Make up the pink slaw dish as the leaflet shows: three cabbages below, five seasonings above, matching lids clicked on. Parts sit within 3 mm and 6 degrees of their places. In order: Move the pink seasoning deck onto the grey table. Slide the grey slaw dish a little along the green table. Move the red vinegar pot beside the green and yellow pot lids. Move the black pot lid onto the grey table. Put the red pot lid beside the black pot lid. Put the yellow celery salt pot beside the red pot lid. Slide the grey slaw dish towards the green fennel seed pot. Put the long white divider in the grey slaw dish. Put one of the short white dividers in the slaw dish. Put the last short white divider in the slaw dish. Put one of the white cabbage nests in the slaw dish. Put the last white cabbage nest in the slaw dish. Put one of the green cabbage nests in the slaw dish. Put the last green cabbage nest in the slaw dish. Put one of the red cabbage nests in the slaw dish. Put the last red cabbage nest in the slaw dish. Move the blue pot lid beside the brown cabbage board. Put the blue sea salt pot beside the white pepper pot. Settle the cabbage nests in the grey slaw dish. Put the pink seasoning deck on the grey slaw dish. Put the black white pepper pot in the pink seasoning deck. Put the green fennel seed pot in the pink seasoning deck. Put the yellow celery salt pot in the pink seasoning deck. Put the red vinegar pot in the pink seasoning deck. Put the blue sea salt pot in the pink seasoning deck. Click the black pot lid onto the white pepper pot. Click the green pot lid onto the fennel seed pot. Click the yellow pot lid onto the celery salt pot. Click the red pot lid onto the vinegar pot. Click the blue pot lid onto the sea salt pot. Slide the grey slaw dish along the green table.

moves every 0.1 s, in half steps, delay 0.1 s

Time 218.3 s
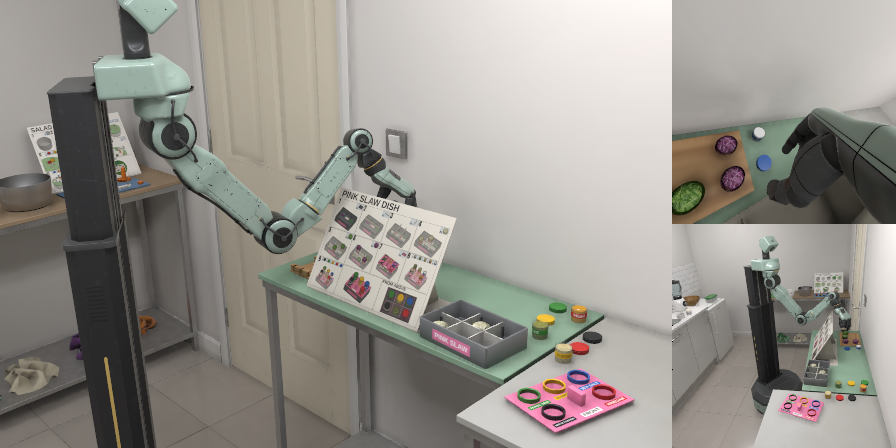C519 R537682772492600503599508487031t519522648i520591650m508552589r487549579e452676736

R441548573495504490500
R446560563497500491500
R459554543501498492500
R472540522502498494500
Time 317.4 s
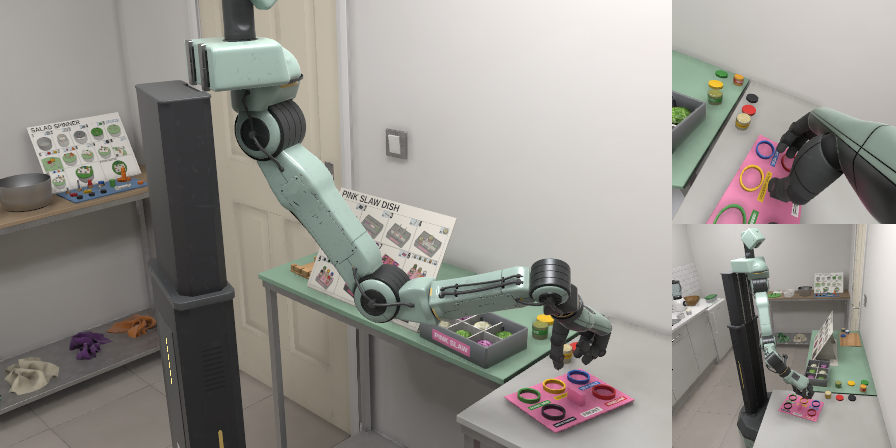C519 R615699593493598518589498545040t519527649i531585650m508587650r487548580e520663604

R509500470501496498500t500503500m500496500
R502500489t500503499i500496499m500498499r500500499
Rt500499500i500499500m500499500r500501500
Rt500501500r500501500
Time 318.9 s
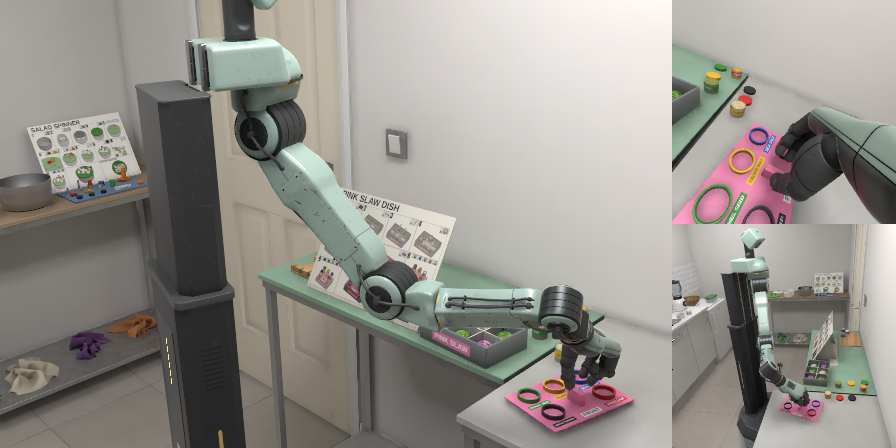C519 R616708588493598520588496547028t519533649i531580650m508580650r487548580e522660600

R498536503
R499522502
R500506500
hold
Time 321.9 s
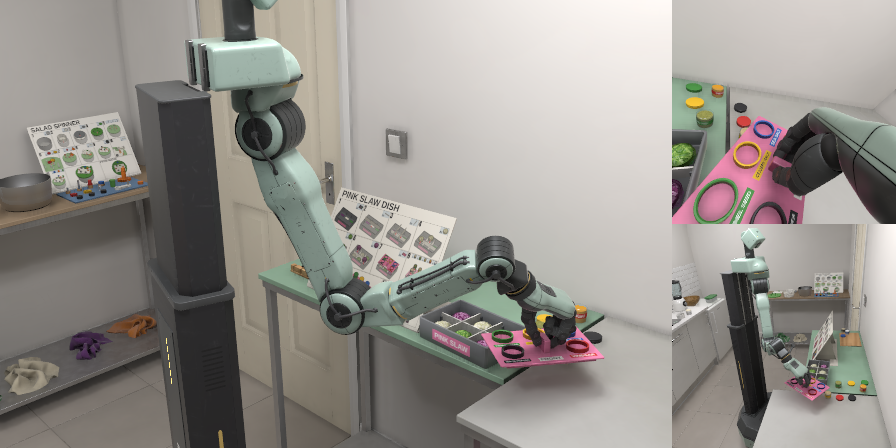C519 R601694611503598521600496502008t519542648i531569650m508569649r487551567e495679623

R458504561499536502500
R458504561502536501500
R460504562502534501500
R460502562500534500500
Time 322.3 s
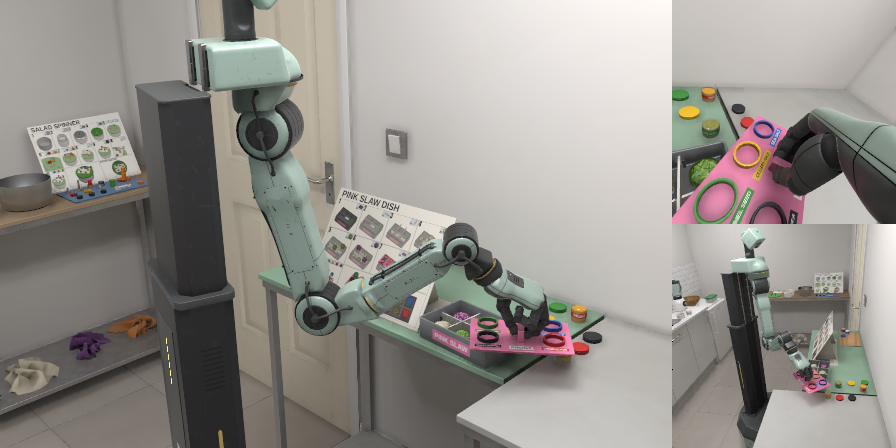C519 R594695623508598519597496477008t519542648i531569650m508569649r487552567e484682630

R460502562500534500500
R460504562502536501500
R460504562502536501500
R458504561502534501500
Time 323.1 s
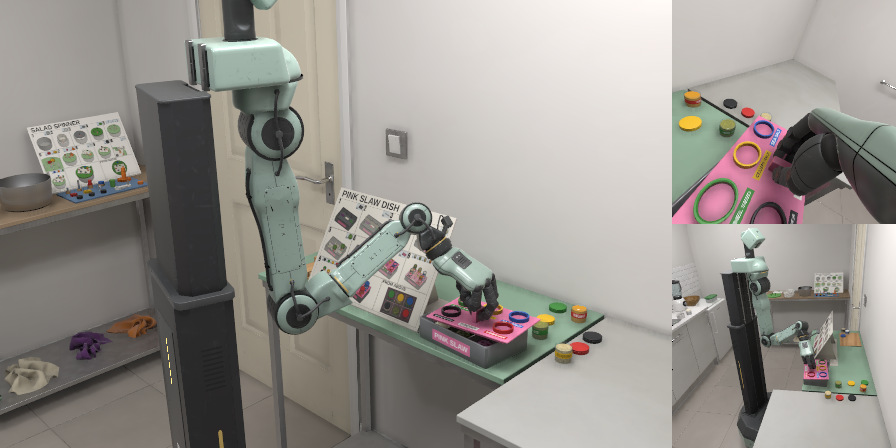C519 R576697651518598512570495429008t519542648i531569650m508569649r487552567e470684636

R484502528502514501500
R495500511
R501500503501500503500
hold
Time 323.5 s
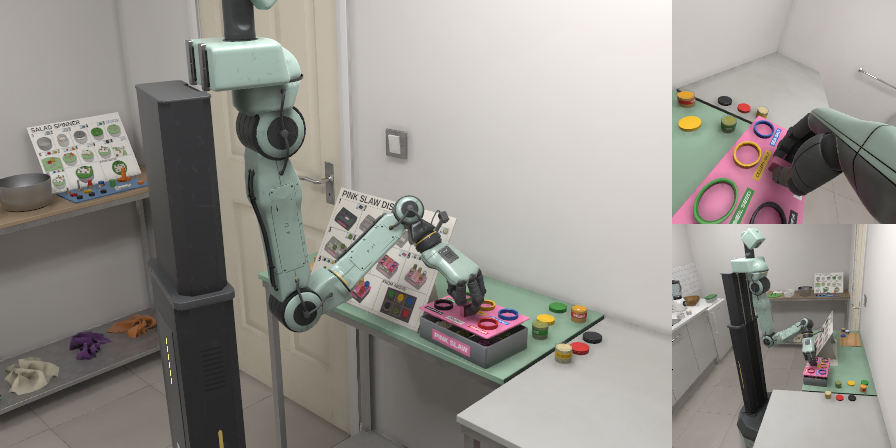C519 R572697657520598510561495421008t519542648i531569650m508569649r487552567e472684637

R499500502
R500500500502500501500
hold
hold
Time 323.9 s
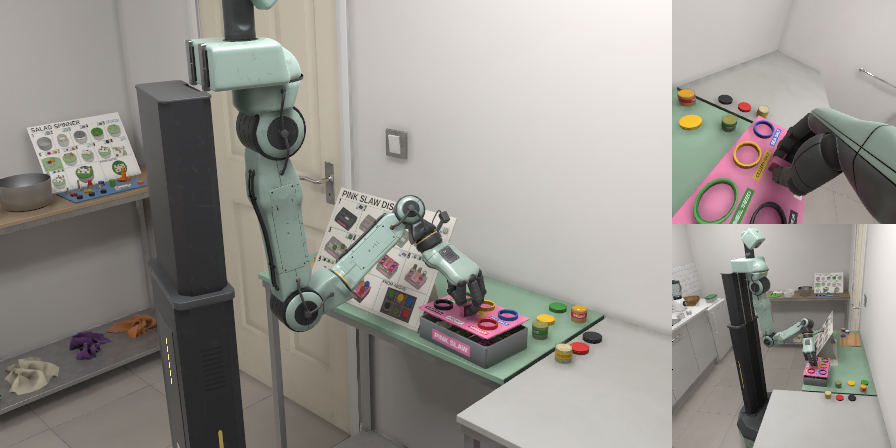C519 R572697658519598510561496421008t519542648i531569650m508569649r487552567e472684638

R498500499
R497510501
R499520502499500497500
R499522502
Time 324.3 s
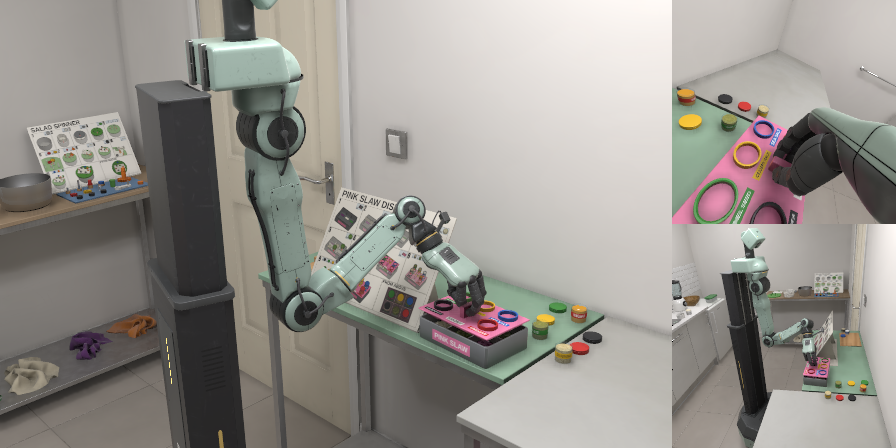C519 R572698658519598510561497421008t519542648i531569650m508569649r487552567e472684637

R500516500501500498500
R498510499
hold
hold
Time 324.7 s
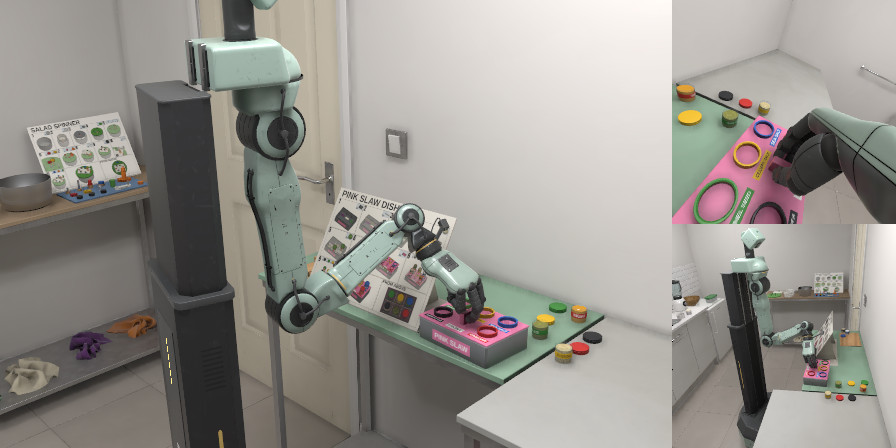C519 R572702658520597510561496421008t519542648i531569650m508569649r487552567e469684636

R500500500t502518494i498491497m500492497
R500502500t501506498i499497499m500497499
Rt500499500i500501500m500501500
hold
Ri500501500m500501500
Rt500499500i500501500m500501500
Rt500497500i500503500m500503500
R500496500t500493500i500507500m500508500r500499503
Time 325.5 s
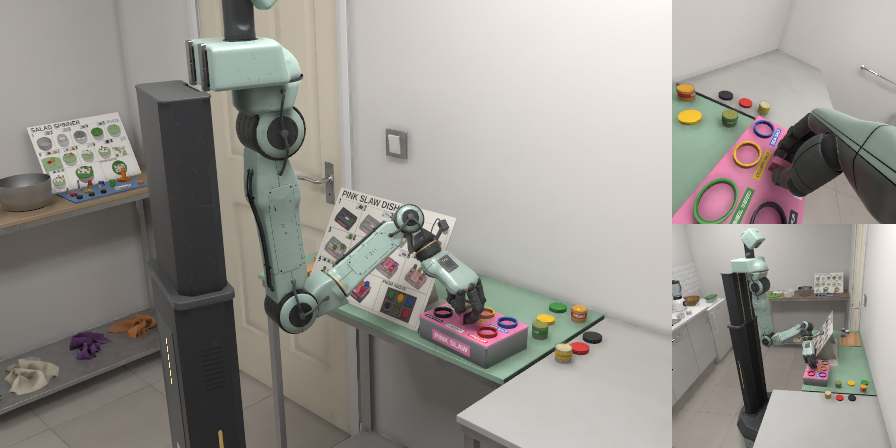C519 R572703658520597510561496421013t519540648i531571650m508571650r487552567e469684636

R499476502t500490500i500510500m500510500r500499506
R494454505500498500500t500489500i500511500m500511500r500499507
R465448522498490499500t500490500i500511500m500510500r500499507
R436454541497482498500m500507500r500499506
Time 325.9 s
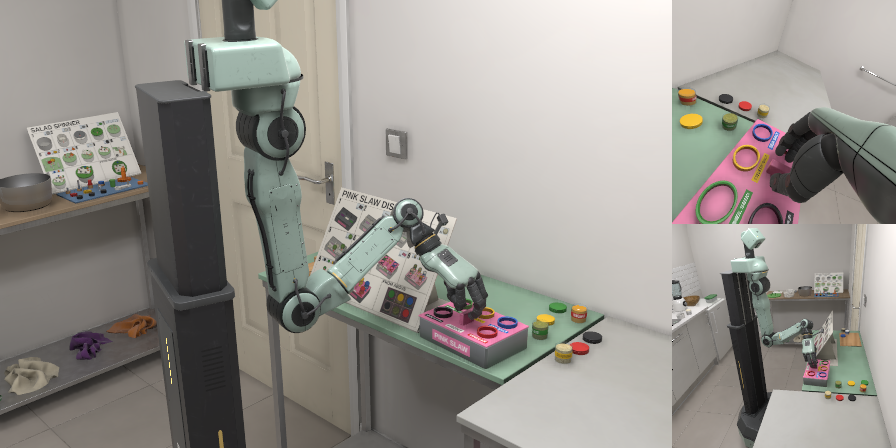C519 R571697658520597510561496421033t519530648i531581650m508582650r487550573e471684637

R419466551494476498500r500498505
R413480557494474498500
R414490558497474498500
R420496559497472498500
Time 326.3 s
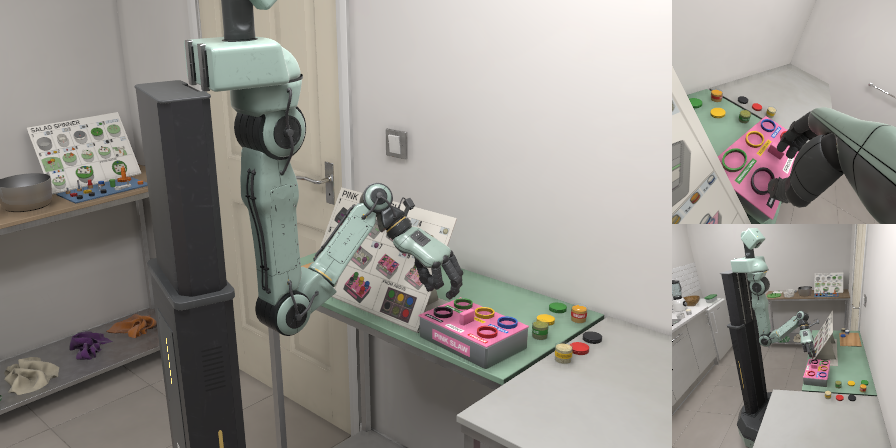C519 R554689669521597510573491432046t519524648i531588650m508588650r487548579e464684633

R424498562497472498500
R425498563497470498500
R423498566497468498500
R423498571499466497500
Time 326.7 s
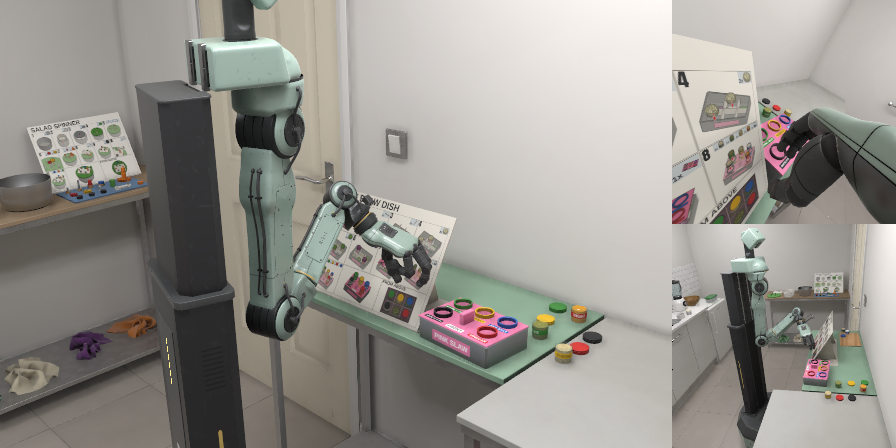C519 R537688683522597511585486450046t519524648i531589650m508589650r487548580e460684626

R426496573500462500500
R429494575499462502500
R432490575500462500500
R433488573499462502500
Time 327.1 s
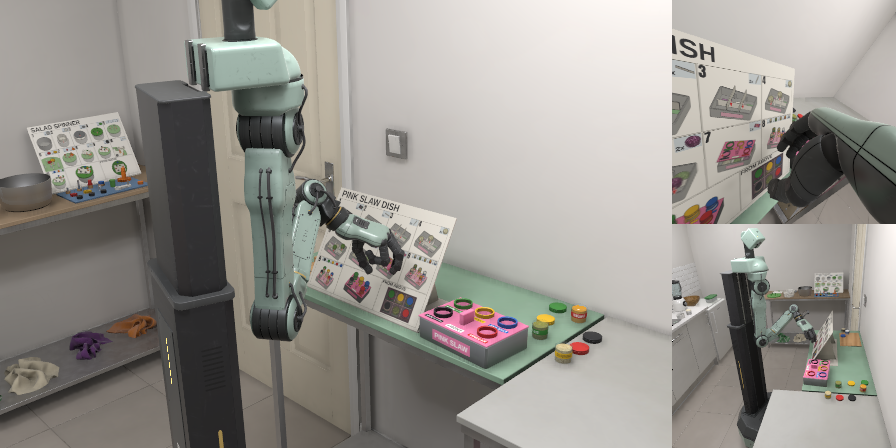C519 R521687699521597514595483475046t519524648i531589650m508589650r487548580e462684624

R433484573499462502500
R430482573499462502500
R429482575498462503500
R428480577498462503500
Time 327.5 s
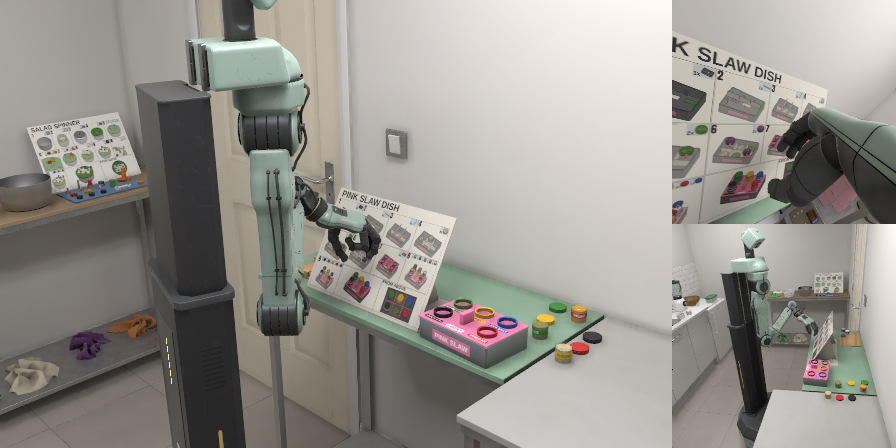C519 R506683715517597518598482502046t519524648i531589650m508589650r487548580e464684630

R428478577499464502500
R426478576499464502500
R428478577496466502500
R430478581496468502500
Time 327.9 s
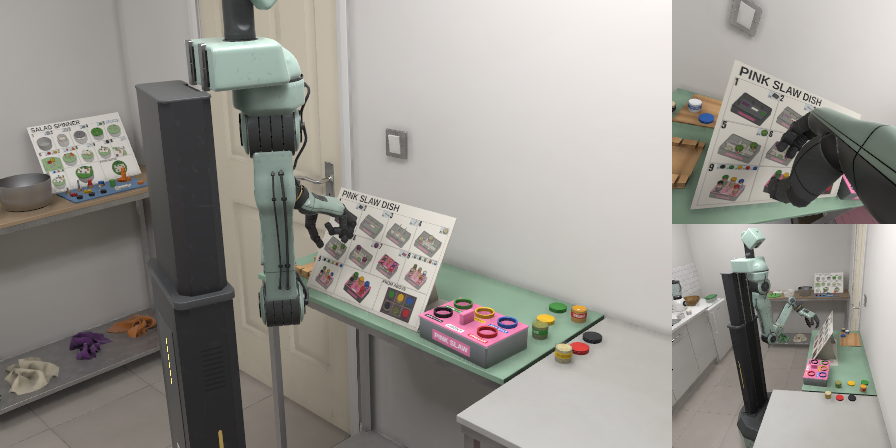C519 R490679732512597519594483530046t519524648i531589650m508589650r487548580e463684642

R436480587496470502500
R440484592494472501500
R451490597493476503500
R464496602493478503500
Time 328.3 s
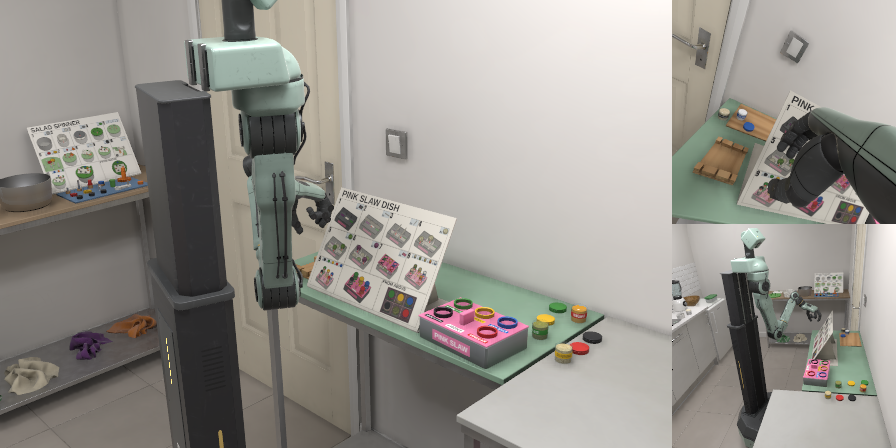C519 R475675751507598517585485551046t519524648i531589650m508589650r487548580e460681660

R486506605493480503500
R508518605493482503500
R526526600493484503500
R539532595493486503500
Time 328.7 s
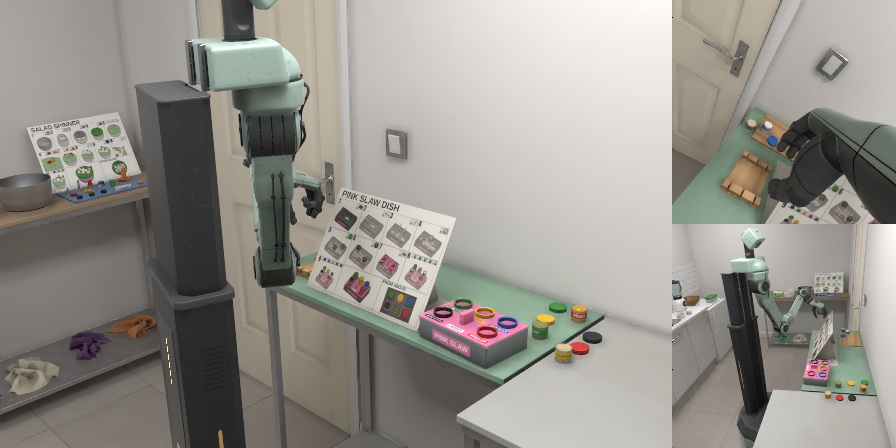C519 R472676774503599510577491564046t519524648i531589650m508589650r487548580e459674677

R549536592496488502500
R554540588496490502500
R557542583497490501500
R560542582497490501500
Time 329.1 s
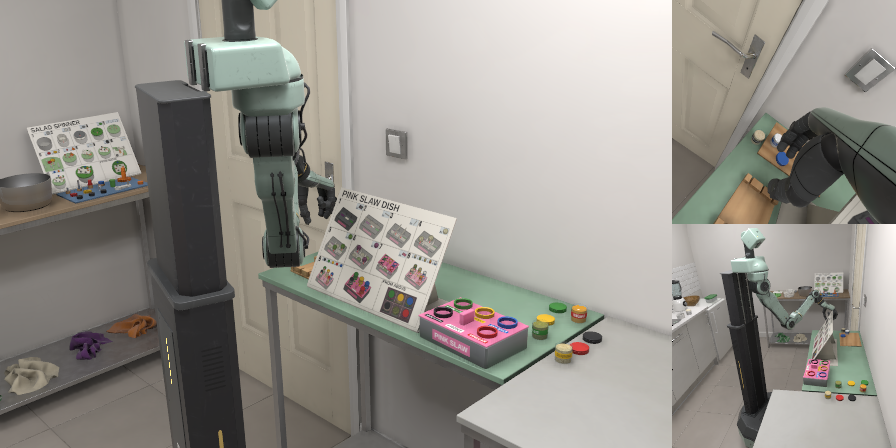C519 R481684794501600504570497571046t519524648i531589650m508589650r487548580e464667690

R561544578497490501500
R560544575500490500500
R552540562500492500500
R540530544500494500500
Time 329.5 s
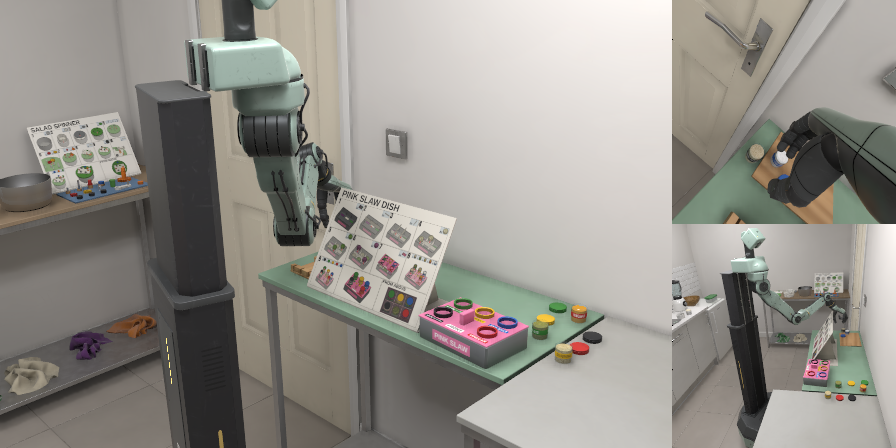C519 R494694811500600500564500577046t519524648i531589650m508589650r487548580e471658702

R525518527503496499500
hold
hold
hold
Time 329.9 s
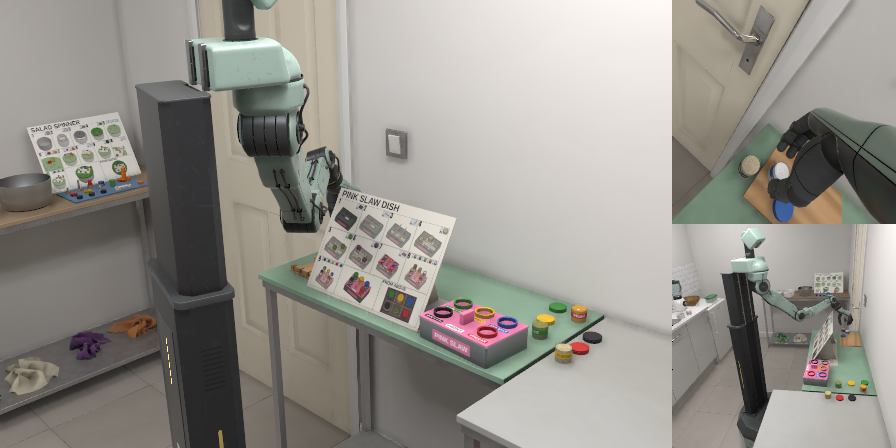C519 R500698818500600499562500579046t519524648i531589650m508589650r487548580e474653707

R502502501
hold
hold
hold
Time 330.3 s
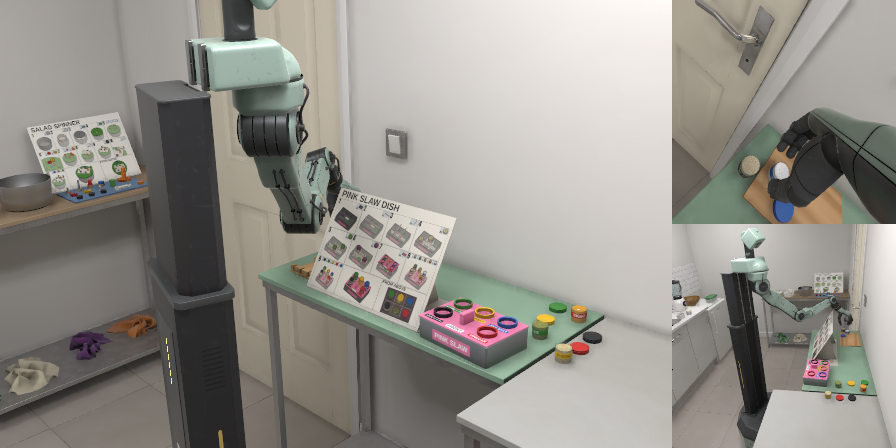C519 R500699818500600500562500578046t519524648i531589650m508589650r487548580e474653706

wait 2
R491510506t501501500i500499500m500499500
R483524515t501504500m500498500
R474536521t500501500m500499500
R473544522t500503500i500499500m500499500
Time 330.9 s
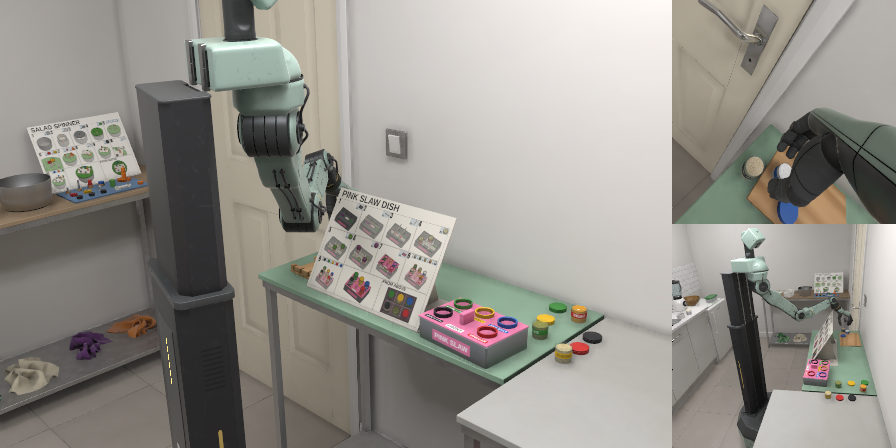C519 R499701819500600500562500578044t519525648i531588650m508588650r487548580e473652708

R479544517t500499500
R487540508
R495534504
R499526502
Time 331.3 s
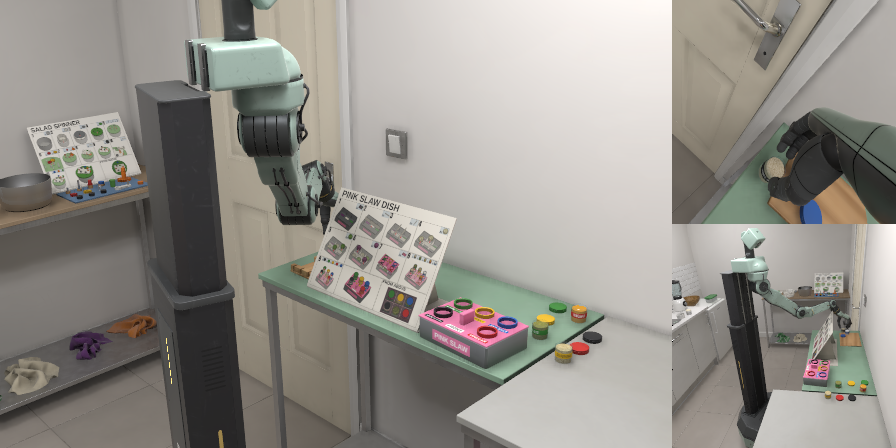C519 R494711823500600499562500578042t520526648i531587650m508587650r487548580e471648711

R500514500
hold
hold
R501500498t500501500i500499500m500498500
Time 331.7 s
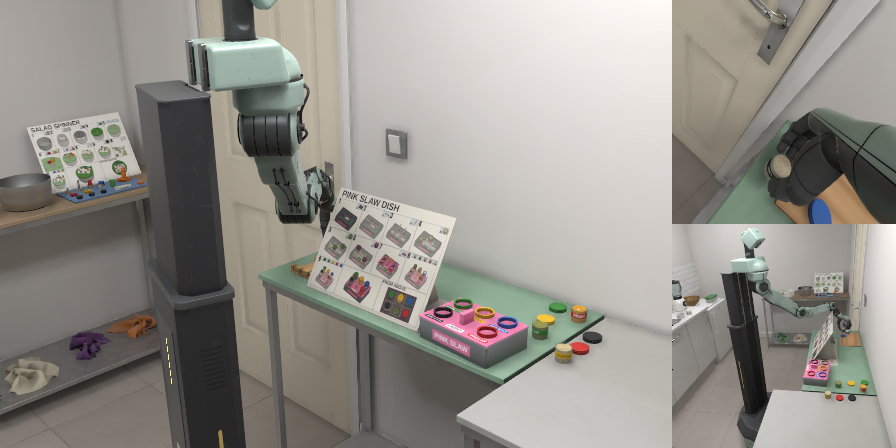C519 R494714823500600500562500578043t519525648i531587650m508587650r487548580e471648711

Rt500504500i500495500m500495500
hold
Rt500504500i500495500m500495500
Rt500504500i500496500
hold
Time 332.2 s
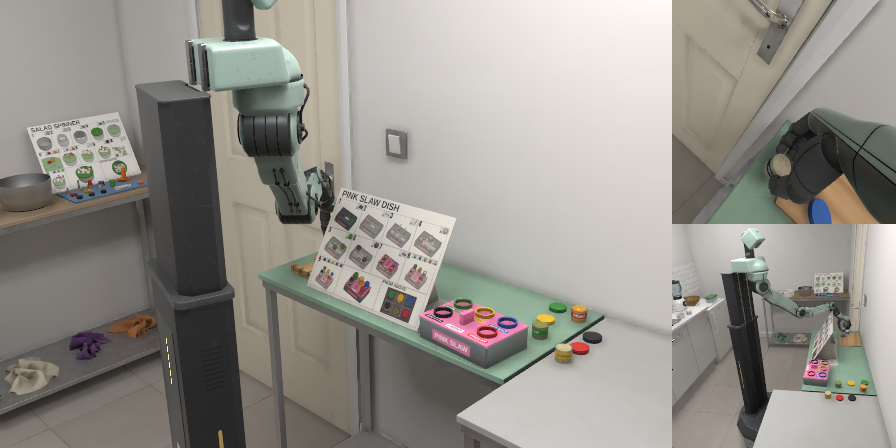C519 R494715823500600500562500578034t520529648i531582650m508582650r487548580e471648711

R500500500t500502500i500499500
Rt500506499i500498499m500497499r500500497
R500496500r500500496
R504476498t500508498i499496499m500495498
R512454496m500495499r500500496
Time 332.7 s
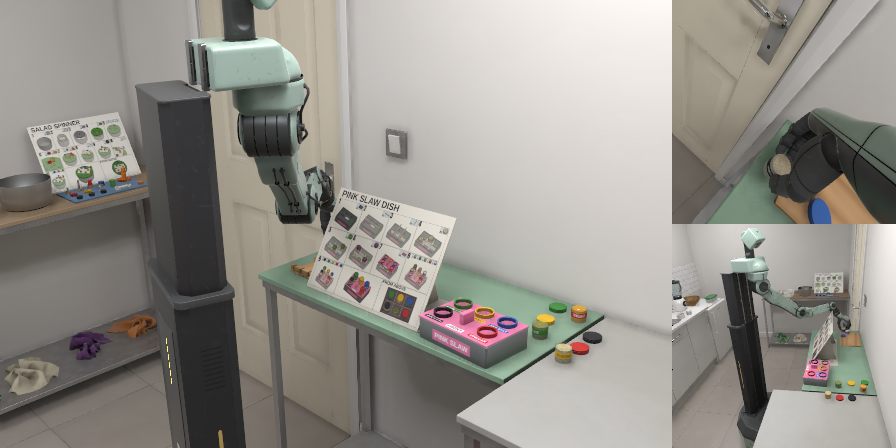C519 R494714823500600500562500578032t520530649i531581650m508581650r487548577e471648711

R530432489499498502500
R545420480m500496499r500500497
R558422469499498502500r500501497
R567430459497496501500
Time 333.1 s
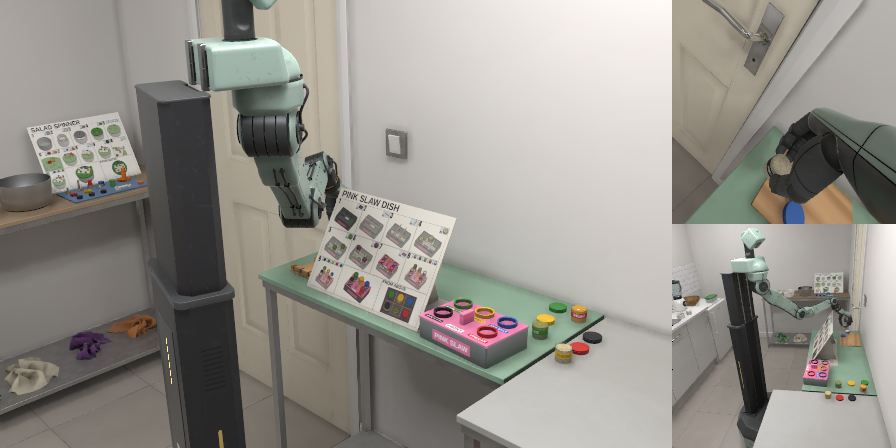C519 R500700821500600500561500579031t520530648i530580650m508580650r487548573e474650709

R569440448497494501500r500501497
R571450439499494502500
R569458431499492502500r500501498
R567464427499492502500
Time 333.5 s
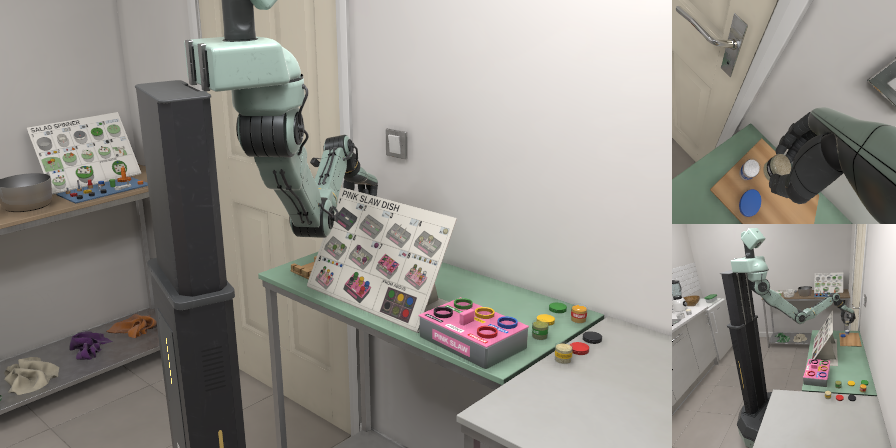C519 R515686810499600500558500581031t520530648i530580650m508580650r487549570e482655703

R566470424497492501500r500502498
R567474420497492501500
R565476419499494502500
R564478418499494502500
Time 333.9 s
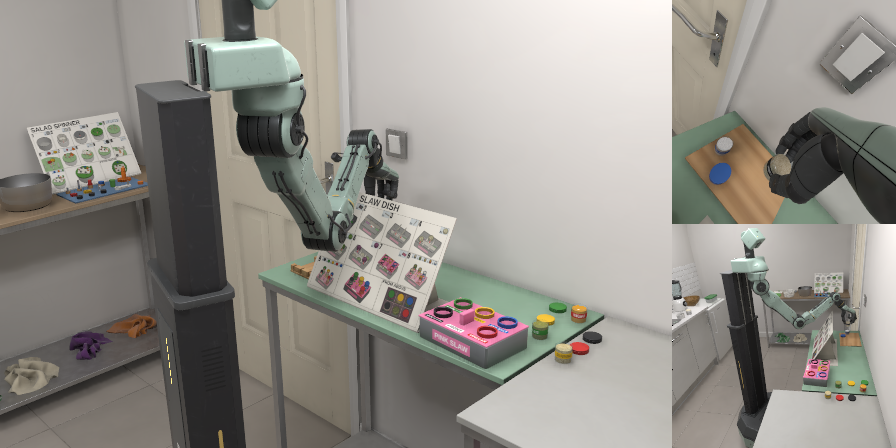C519 R529679792499600500553500585031t520530648i530580650m508580650r487551568e489661693

R565480416499492502500
R565482416499494502500
R564482418499496502500
R562484416497494501500
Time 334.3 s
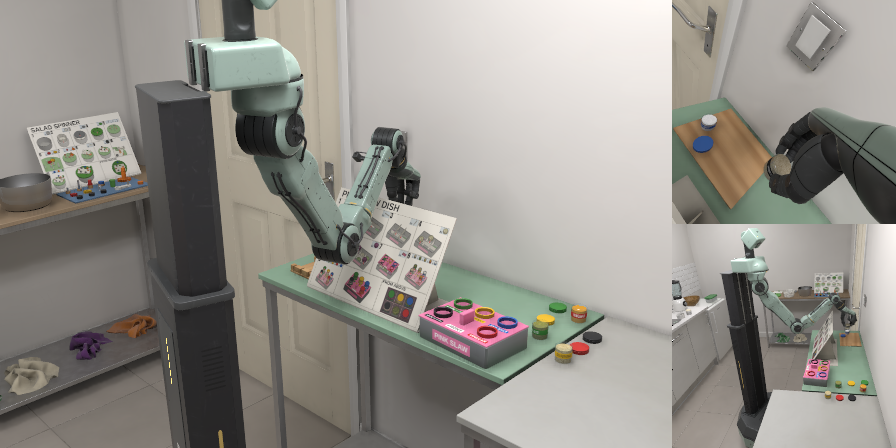C519 R543674774498600501549500587031t520530648i530580650m508580650r487552567e496665684

R562484414
R562484414499496502500
R563486415
R565486416499498502500
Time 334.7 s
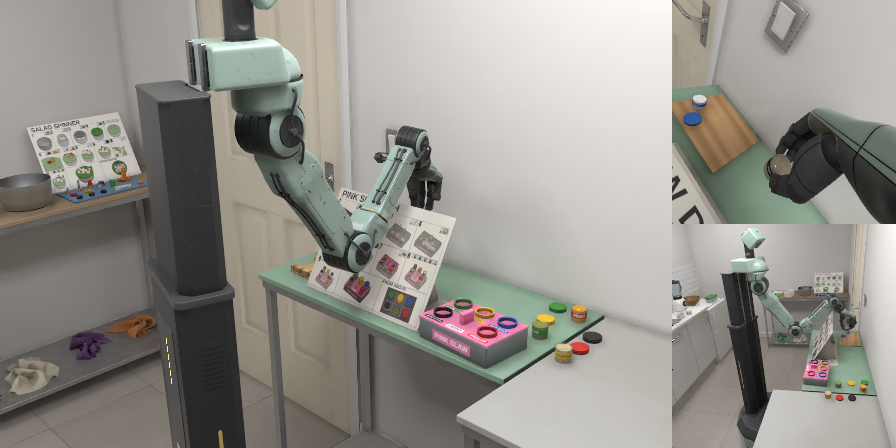C519 R556671755498600501546500589031t520530648i530580650m508580650r487552567e503667676

R566488417
R567488420497498501500
R567492420
R566494417499502502500
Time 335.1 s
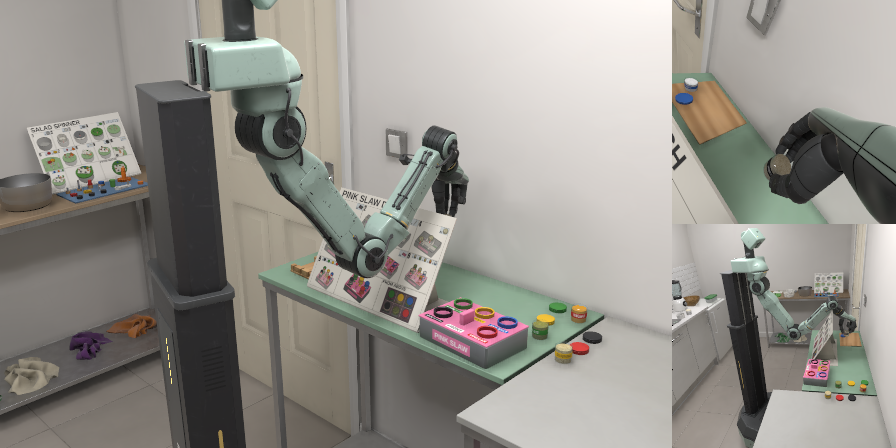C519 R571668736498600500544501590031t520530648i530580650m508580650r487552567e511666668

R563496415500504500500
R555500412498506499500
R537510407498512499500
R518520403498516499500
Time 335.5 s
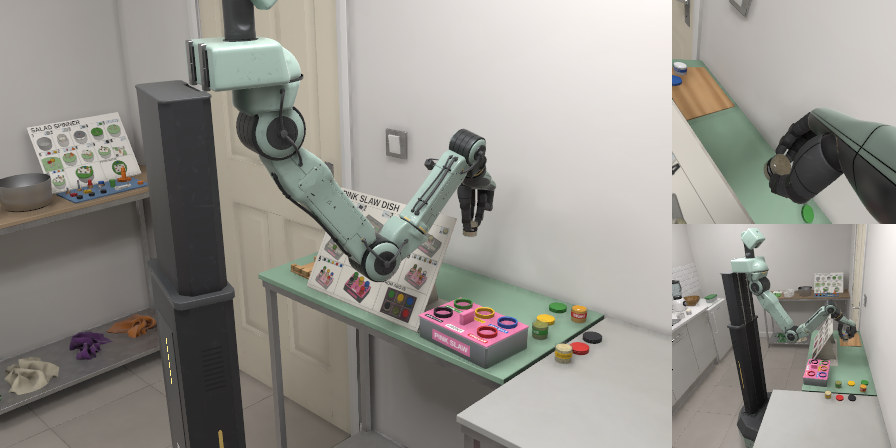C519 R585667717497600500546501589031t520530648i530580650m508580650r487552567e518665659

R492528405498520499500
R472536410498522499500
R454544418498524499500
R444548426498522499500
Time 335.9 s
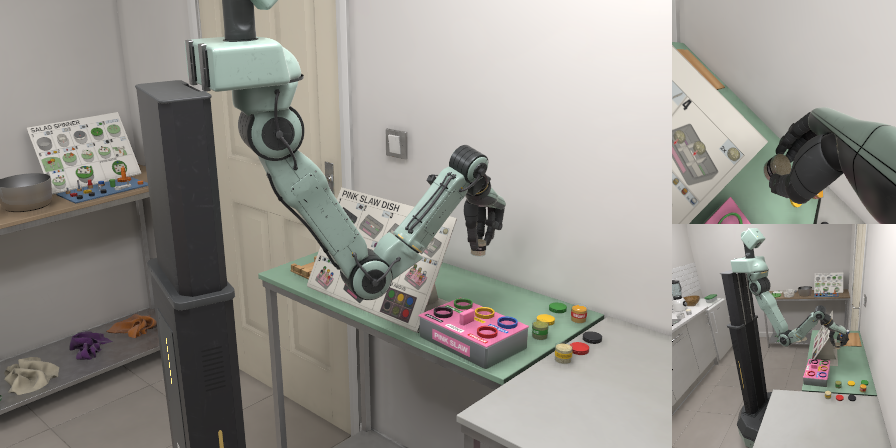C519 R584673695498600501559501581031t520530648i530580650m508580650r487552567e510673648

R438552431498520499500
R435556436498520499500
R434556440497518501500
R438554445497516501500
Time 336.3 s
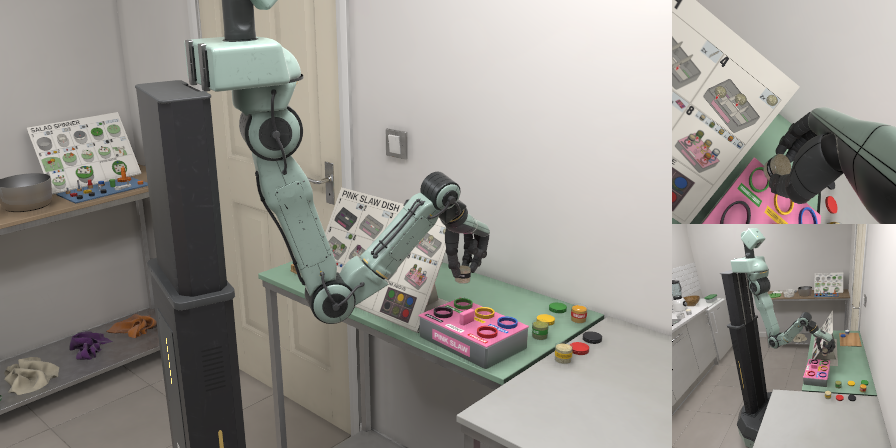C519 R571685680500600501571500570031t520530648i530580650m508580650r487552567e488681639

R451542459498514499500
R466528475500510500500
R485516487
R495506497
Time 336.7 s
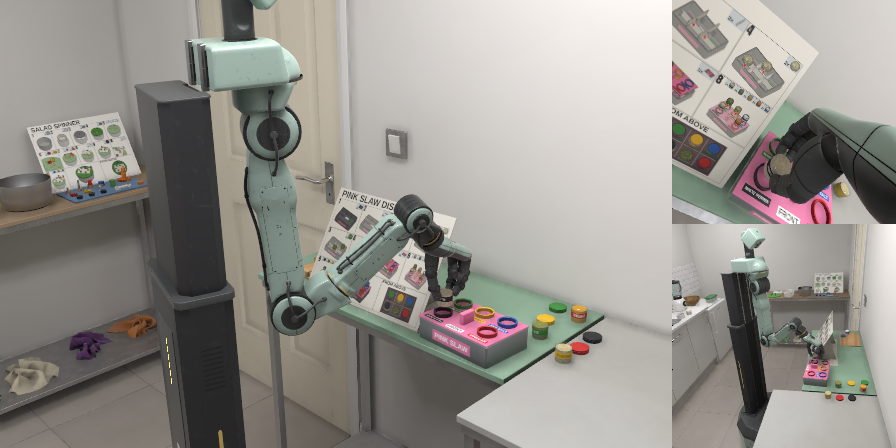C519 R559694670500600501579499562031t520530648i530580650m508580650r487552567e468684634

hold
hold
hold
hold
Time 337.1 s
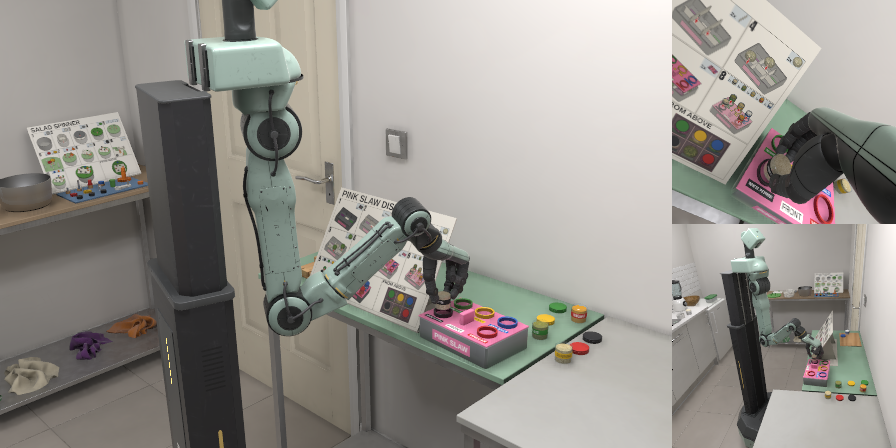C519 R559695670500600500579500562031t520530648i530580650m508580650r487552567e467684634

hold
R503510499498500499500
R503520499
R502520501
R500516500
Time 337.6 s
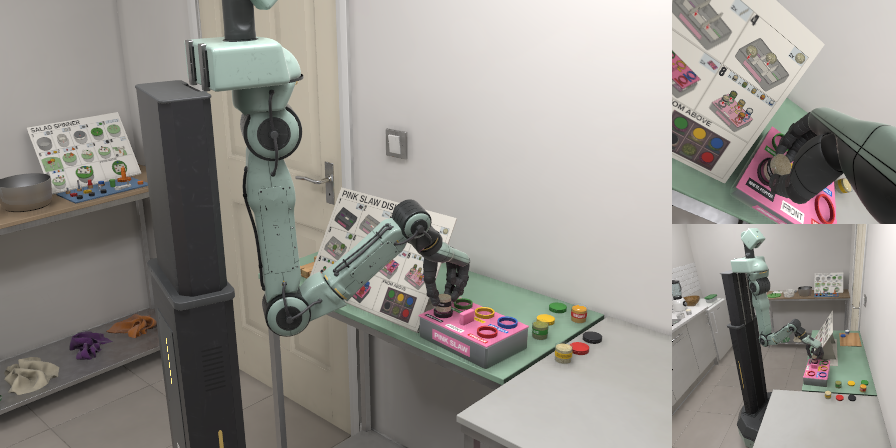C519 R559697670500600500579500562031t520530648i530580650m508580650r487552567e466684634

R500510500
R500504500
hold
hold
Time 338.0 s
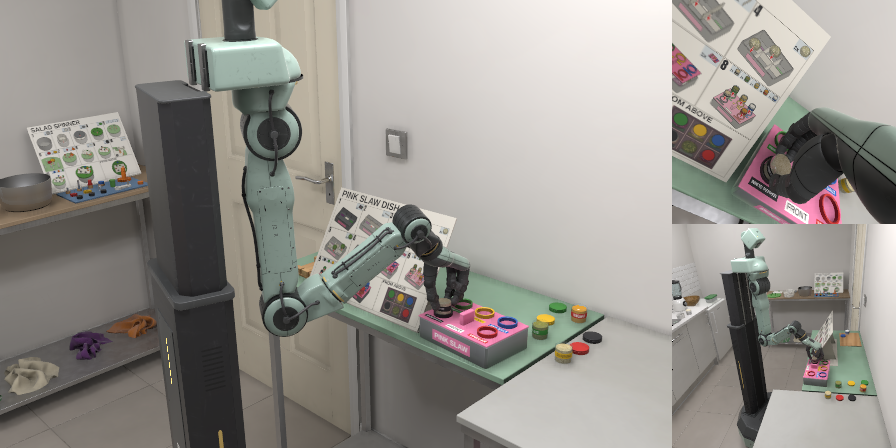C519 R559699670500600500579500562031t520530648i530580650m508580650r487552567e465684634

R500500500t501506500i500497500
R500502500t500502500i500499500m500499500
Rt500500499i500501500m500501500
Rt500499500
Rt500499500i500501500m500501500
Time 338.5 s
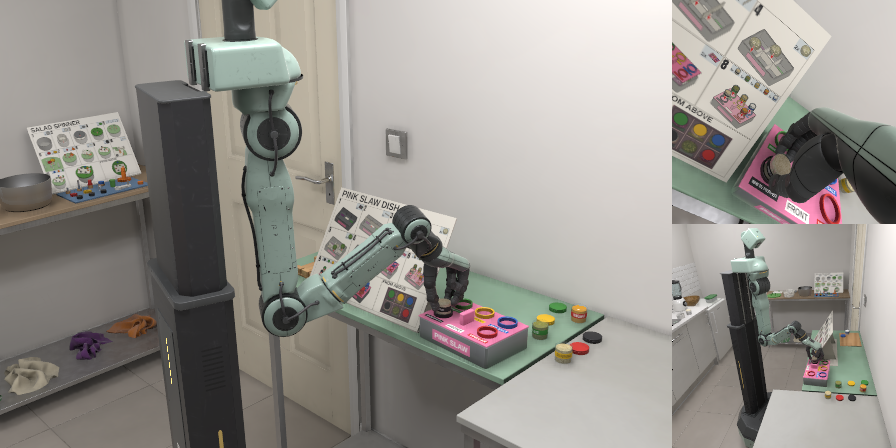C519 R559699670500600500579500562033t520529649i531581650m508580650r487552567e465684634

Rt500499500i500501500m500501500
Rt500497500i500503500m500503500
R500496500t500495500i500506500m500507500r500499503
R500480500r500499506
